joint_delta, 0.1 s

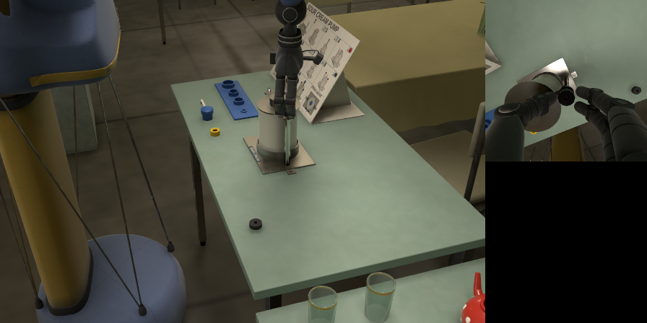R joints 108 45 -122 124 -67 0 -84, 618 -245 193, -1 1 -100, -37 -93 0, 32, tips 0 -28 176, 15 26 178, -15 26 178. Torso joints 784. Base. Camera 336 -1520 876, 10 83 -55, 99 -14 -3

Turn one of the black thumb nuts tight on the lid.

R505498492500507500265501t500500500i500500500m500500500 B500500500
